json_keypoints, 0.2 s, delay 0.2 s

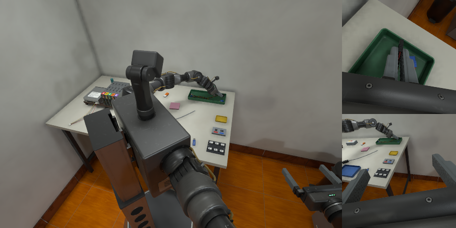R 409 -428 354, 48 86 -19, 88 -47 6, 110. L 797 352 45, 66 -33 -67, -45 -89 0, 6. Base. Camera -104 -504 910, 34 67 -66, 86 -50 -6
{"right": {"points": [351.9, -530.8, 377.2, 352.2, -397.1, 349.6, 466.3, -458.8, 358.0]}, "left": {"points": [717.8, 392.3, 125.6, 791.2, 340.7, 45.0, 802.8, 363.8, 44.9]}, "base": [0.0, 0.0, 0.000]}

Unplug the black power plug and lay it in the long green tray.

{"right": {"points": [351.6, -530.5, 377.4, 351.8, -396.9, 349.8, 465.9, -458.5, 358.3]}, "left": {"points": [719.5, 389.8, 109.9, 793.8, 341.3, 28.5, 802.8, 359.2, 28.5]}}
